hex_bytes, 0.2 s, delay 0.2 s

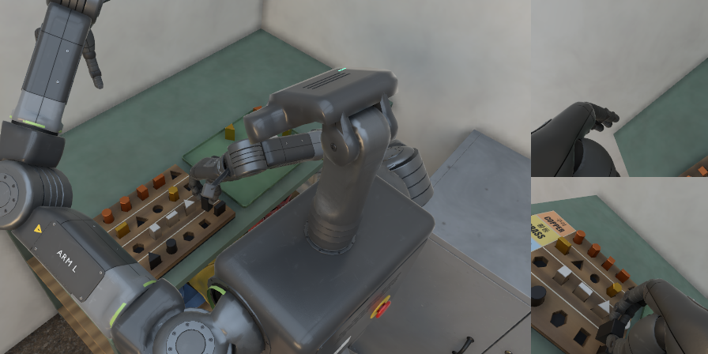R -85 876 690, 0 100 0, -81 0 59, 15, tips 15 32 124, 24 62 125, 6 63 125, -10 43 56, -22 42 51. L -312 538 722, 0 100 0, 69 0 -72, 96, tips 15 12 123, 21 -106 124, 4 -106 125, -13 -107 122, -28 -104 102. Base. Camera 992, 5 75 66, 100 -7 0

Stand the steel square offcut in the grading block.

81180180280381081FFF2800800800800800800800800800800800800800800800800800800800800800000800800800800800800800800800800800800800800800800800800
